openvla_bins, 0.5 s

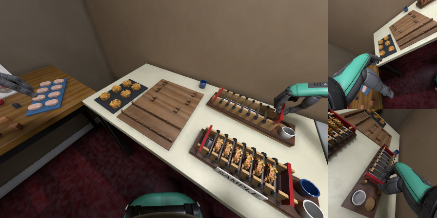R 466 6 429, 1 68 74, -77 -47 44, 4, tips 15 37 124, 23 56 125, 6 56 126, -10 43 56, -22 42 51. L -404 -6 277, 0 67 74, -41 68 -61, 96, tips 15 12 123, 21 -106 124, 4 -106 125, -13 -107 122, -28 -104 102. Base. Camera 423, 0 -67 -74

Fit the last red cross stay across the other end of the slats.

128 133 134 132 124 129 0 128 128 128 128 128 128 128 128 128 128 128 128 128 128 128 128 128 128 128 128 128 255 128 128 128 128 128 128 128 128 128 128 128 128 128 128 128 128 128 128
